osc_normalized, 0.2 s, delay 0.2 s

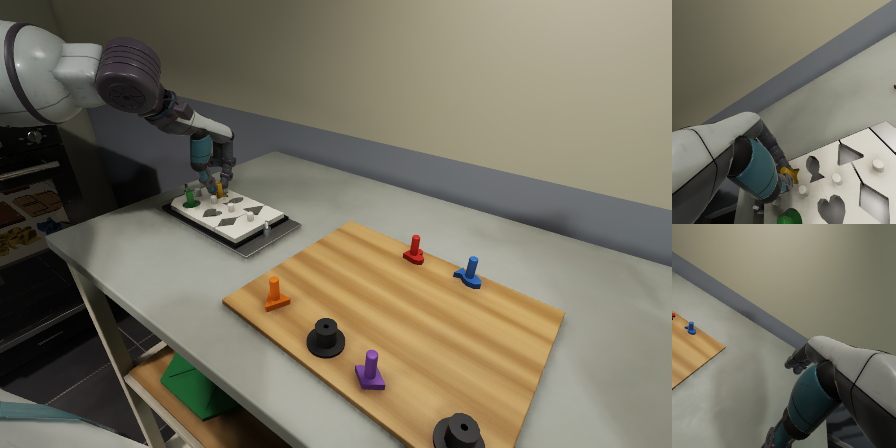R 383 -623 231, 1 0 -100, 94 -34 0, 119, tips 21 -14 152, 30 130 154, 6 130 155. L 755 146 51, 2 1 -100, -99 17 -2, 0, tips 21 -44 153, 24 -73 154, 9 -55 79. Camera 175 -281 362, 83 24 -51, 29 -96 3

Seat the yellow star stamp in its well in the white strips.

[0.000, 0.000, 0.000, 0.000, 0.000, 0.000, -1.00, 0.000, 0.000, 0.000, 0.000, 0.000, 0.000, 0.000, 0.000, 0.000, 0.000, 0.000, 0.000, 0.000, 0.000, 0.000, 0.95, -0.001, 0.010, 0.001, -0.007, -0.007, 0.001, 0.000, 0.000, 0.000]
